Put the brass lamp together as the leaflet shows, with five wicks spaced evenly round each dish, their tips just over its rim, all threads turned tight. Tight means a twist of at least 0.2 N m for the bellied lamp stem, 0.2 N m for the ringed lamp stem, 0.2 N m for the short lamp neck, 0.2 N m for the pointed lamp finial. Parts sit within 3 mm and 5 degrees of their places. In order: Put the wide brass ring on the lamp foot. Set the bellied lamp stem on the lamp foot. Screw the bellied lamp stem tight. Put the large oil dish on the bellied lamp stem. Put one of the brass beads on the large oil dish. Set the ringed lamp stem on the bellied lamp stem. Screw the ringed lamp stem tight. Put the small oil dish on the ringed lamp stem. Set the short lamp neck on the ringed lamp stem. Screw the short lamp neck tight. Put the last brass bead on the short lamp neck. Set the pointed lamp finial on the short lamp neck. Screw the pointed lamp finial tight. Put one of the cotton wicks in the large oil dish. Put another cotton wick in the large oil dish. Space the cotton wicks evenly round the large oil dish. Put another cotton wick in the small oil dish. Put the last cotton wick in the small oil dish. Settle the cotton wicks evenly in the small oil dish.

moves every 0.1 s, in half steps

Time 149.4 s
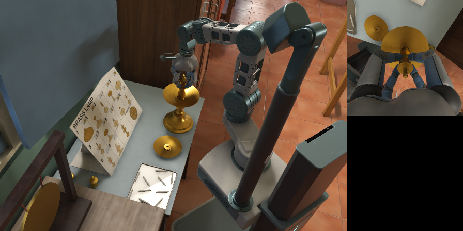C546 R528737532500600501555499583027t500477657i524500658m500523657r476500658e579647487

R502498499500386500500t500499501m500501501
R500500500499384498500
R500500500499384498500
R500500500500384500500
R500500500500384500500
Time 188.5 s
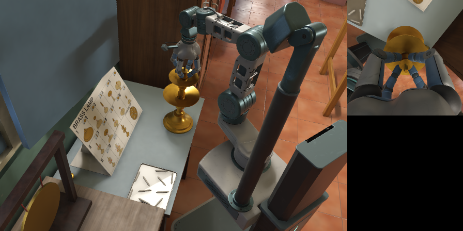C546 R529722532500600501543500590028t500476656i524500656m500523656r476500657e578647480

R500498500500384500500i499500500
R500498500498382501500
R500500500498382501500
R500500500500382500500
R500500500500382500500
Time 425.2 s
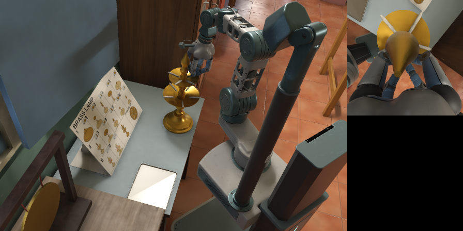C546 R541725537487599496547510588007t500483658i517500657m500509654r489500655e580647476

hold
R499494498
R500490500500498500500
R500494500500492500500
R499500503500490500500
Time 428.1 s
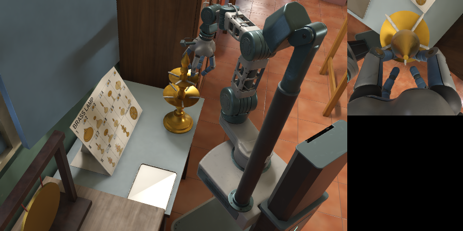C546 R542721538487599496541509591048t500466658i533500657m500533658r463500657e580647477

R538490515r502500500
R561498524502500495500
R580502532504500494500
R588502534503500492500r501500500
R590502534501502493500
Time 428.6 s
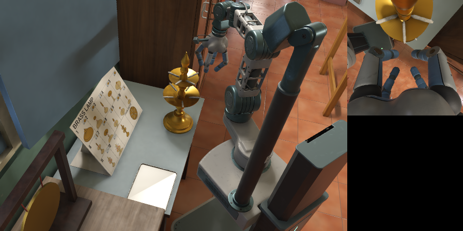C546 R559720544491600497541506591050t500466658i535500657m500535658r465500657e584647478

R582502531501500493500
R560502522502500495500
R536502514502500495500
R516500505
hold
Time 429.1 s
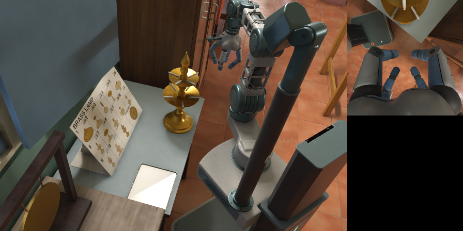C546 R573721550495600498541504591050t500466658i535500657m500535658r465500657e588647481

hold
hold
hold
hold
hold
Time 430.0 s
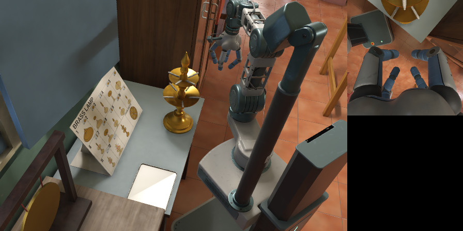C546 R573721550496600498541504591050t500466658i535500657m500535658r465500657e588647480

done
